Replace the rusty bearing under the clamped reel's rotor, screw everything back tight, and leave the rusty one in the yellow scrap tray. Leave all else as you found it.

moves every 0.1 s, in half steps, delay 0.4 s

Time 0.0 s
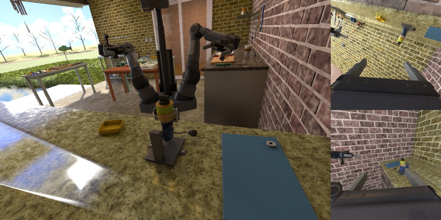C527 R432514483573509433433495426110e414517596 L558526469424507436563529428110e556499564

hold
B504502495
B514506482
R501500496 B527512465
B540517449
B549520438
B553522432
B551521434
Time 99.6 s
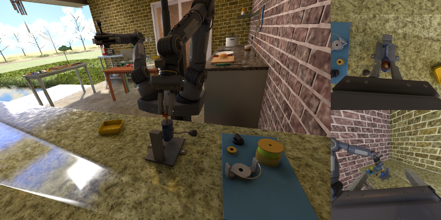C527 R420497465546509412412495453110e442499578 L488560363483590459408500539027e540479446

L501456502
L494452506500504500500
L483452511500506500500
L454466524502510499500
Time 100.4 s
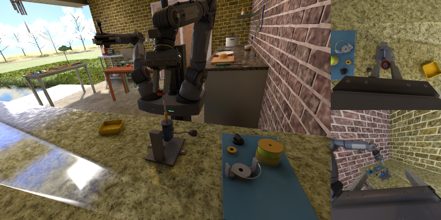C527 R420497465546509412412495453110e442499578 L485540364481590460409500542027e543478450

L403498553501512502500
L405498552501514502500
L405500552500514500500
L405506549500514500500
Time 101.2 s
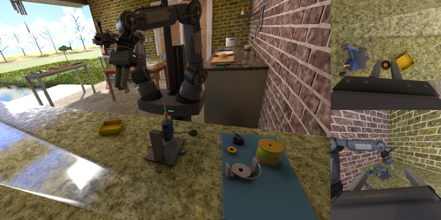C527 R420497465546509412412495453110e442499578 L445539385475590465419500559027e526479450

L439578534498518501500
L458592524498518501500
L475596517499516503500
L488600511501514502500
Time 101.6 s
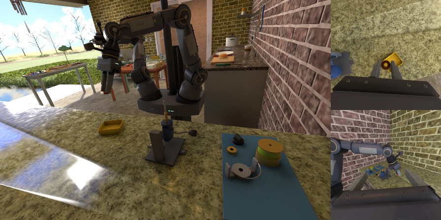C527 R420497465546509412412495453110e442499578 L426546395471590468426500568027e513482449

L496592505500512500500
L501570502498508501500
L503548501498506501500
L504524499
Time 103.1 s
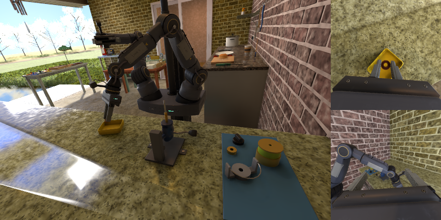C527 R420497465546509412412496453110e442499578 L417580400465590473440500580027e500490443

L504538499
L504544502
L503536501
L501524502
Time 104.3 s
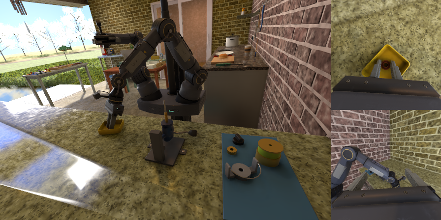C527 R420497465546509412412496453110e442499578 L417593400465590473440500580027e495493442

L504502502
hold
hold
L503498501
hold
hold
hold
L503498501500500500513
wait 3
L503492501
L503476501
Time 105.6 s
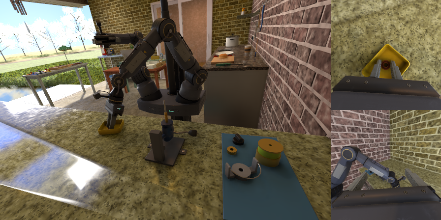C527 R420497465546509412412496453110e442499578 L417593400465590473440500580027e495493442

L503452501501498502506
L503426501503494501500
L504406502502490499500
L504394502502486499500
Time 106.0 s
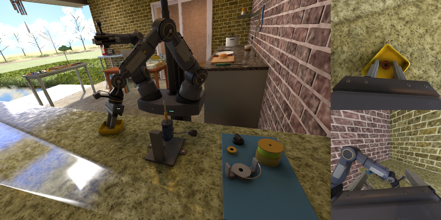C527 R420497465546509412412496453110e442499578 L417592400465590473440500580040e495493442

L511386498503484498500
L520388494503482498500
L535394488503482498500
L554400483503480498500
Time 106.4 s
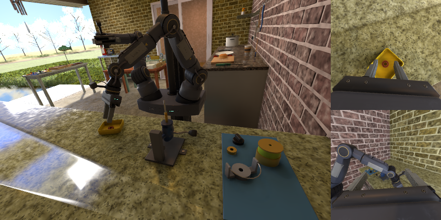C527 R420497465546509412412496453110e442499578 L417578400466590473437500578046e500489444

L574414477503478498500
L587438472503478498500
L603456467501480497500
L609474465501482497500
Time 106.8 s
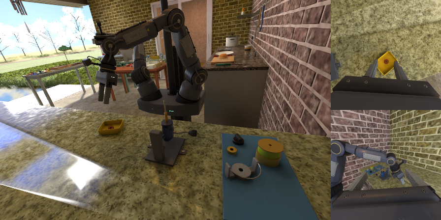C527 R420497465546509412412496453110e442499578 L421555399471591471428499569046e507484449

L611486464501482497500
L611496464502484499500
L612500465502484499500
L613500464501484497500
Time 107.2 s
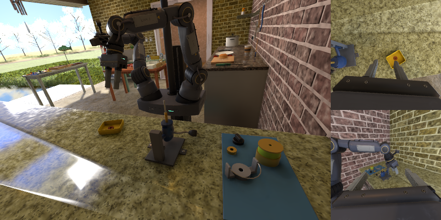C527 R420497465546509412412496453110e442499578 L438540393477592469418499557046e519479451

L612498465501484497500
L609498465500484500500
L611500464499484498500
L612500463499484498500
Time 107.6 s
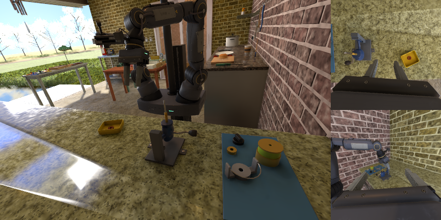C527 R420497465546509412412495453110e442499578 L462539385482593467411499546046e534477453

L611500464501484497500
L611498464500484500500
L613498464499484498500
L613498464499484498500
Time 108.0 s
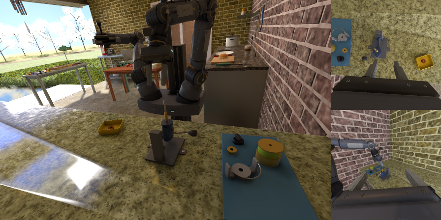C527 R420497465546509412412495453110e442499578 L486539377487593465406500535046e546477455

L611500464499484498500
L611498464497484499500
L607498466497484499500
L612498465497482499500
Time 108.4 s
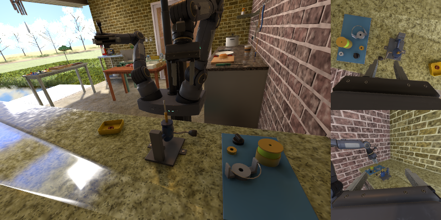C527 R420497465546509412412495453110e442499578 L509539370491593464403500524046e554477458

L611502464499482498500
L609508465499484498500
L606516464497482499500
L601532468496480501500
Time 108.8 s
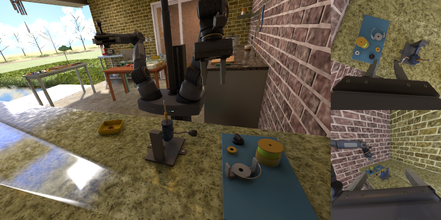C527 R420497465546509412412495453110e442499578 L533539362496592462401501513046e558478459

L595552469496480501500
L580572475494480499500
L561588480494478499500e481510457
L540600488496480501500
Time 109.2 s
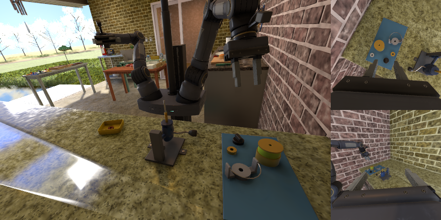C527 R420497465546509412412495453110e442499578 L556541355501592461400501500046e556479455

L524608493496482501500
L512606497494484499500
L503594501494486499500
L499572503497490499500
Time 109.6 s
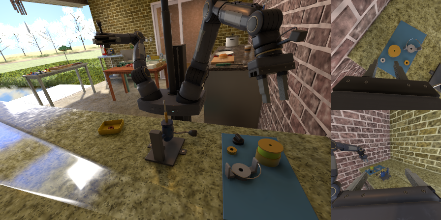C527 R421497465546509412412495453110e442499578 L573555349507591459401501485046e554481447

L499546503498494501500
L501518502
L499504503
hold
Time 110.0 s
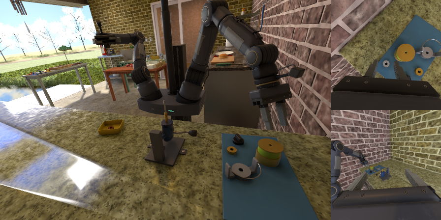C527 R420497465546509412412495453110e442499578 L577577348513589457404500473046e550484437

hold
hold
hold
L498498501
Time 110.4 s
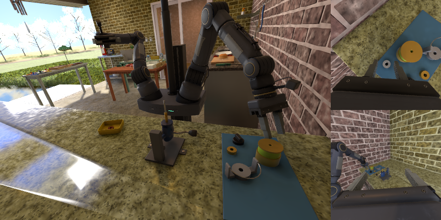C527 R420497465546509412412495453110e442499578 L577584348513589457405500470046e550486434

hold
L498498501
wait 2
L497510499
L496522498
L499530498500502500500
L499532498
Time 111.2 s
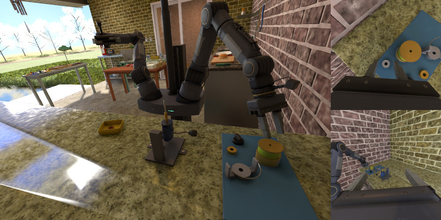C527 R420497465546509412412495453110e442499578 L576583348513589457405500470046e550486434

L498528501
L499520503
L499510503
hold
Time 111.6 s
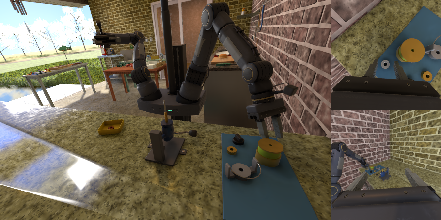C527 R420497465546509412412495453110e442499578 L576588347513589456404500471046e549487432

hold
L501498502500500500460
L501498502500500500460
L500498500500500500460
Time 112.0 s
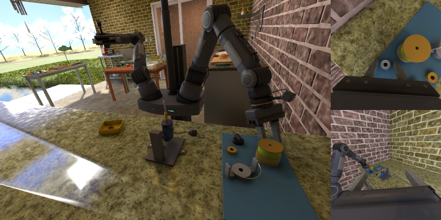C527 R420497465546509412412495453110e442499578 L576592347513589456404500471046e550489429

L500498500
L500498500500500500468
L501498502
hold
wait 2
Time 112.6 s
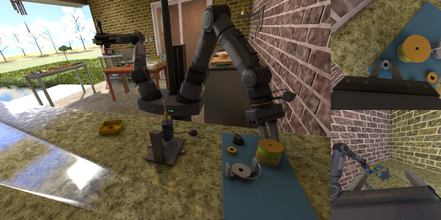C527 R420497465546509412412495453110e442499578 L576592347513589457404500471027e550489429

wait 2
L498482501
L498460501
L499434503500506500500
L499416503502512499500
L498402501503514501500
L496394501503514501500
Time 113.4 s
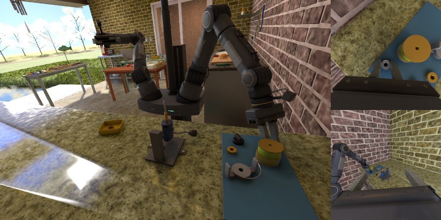C527 R420497465546509412412495453110e442499578 L576591347513589457404500471026e550489430

L488392503502516499500
L477394506502518499500
L460402508501520502500
L443410512501520502500
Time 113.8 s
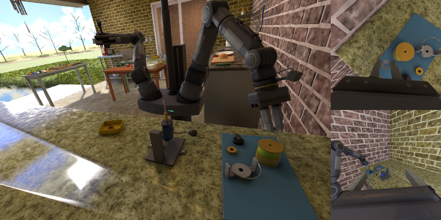C527 R420497465546509412412495453110e442499578 L576575347510590457403500478026e552484439

L425426514500520500500
L410442517500520500500
L401462518501520502500
L394476521501518502500
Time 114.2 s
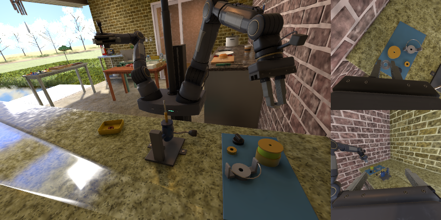C527 R420497465546509412412495453110e442499578 L571552348504590457400500491026e555480448

L394490521500516500500
L391498521500516500500
L391500521500516500500
L393500520500516500500
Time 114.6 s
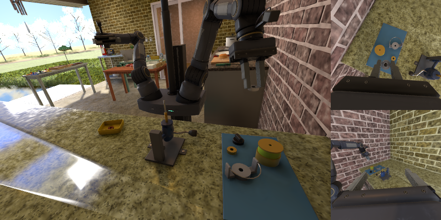C527 R420497465546509412412495453110e442499578 L553540351498590457400500505026e556479454

L394500521498516501500
L392500522499516503500
L392498522498516501500
L395500520498516501500e462498490
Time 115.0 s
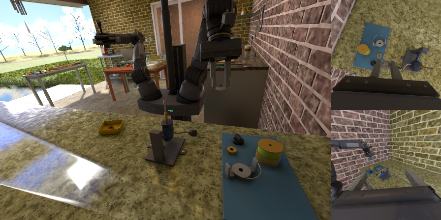C527 R420497465546509412412495453110e442499578 L530538355493590457401500517026e554478455

L401508518498516501500
L415516517498514501500
L443526512498512501500
L476532507498508501500
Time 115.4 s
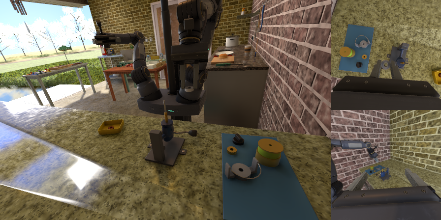C527 R420497465546509412412495453110e442499578 L507538360488590458404500528026e550478453

L497522502
hold
hold
hold
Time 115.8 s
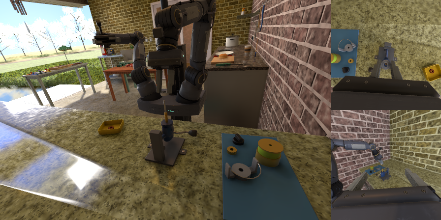C527 R420497465546509412412495453110e442499578 L488542363483589458408500538026e542478451

hold
hold
L503500501
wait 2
L503498501
hold
L501500502
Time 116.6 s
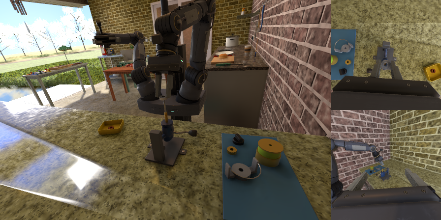C527 R420497465546509412412495453110e442499578 L488545363482589458408500539026e542478451

L501514502
L501530502
L503540501
L503542501
L501540502
L501536502
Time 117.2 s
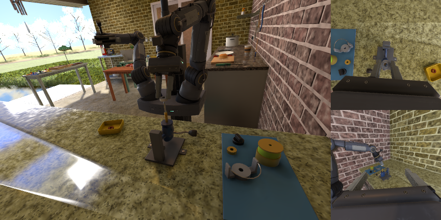C527 R420497465546509412412495453110e442499578 L488547363482589458408500539026e542478451

L501528502
L501526502
L503528501
L503532501
